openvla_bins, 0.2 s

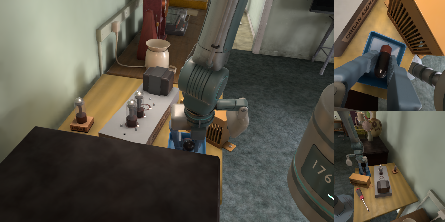R 70 87 728, 0 59 81, 100 2 -2, 28. Base. Camera 519, 7 -83 -56

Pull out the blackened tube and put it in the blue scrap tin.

128 132 127 108 128 127 74 128 128 128
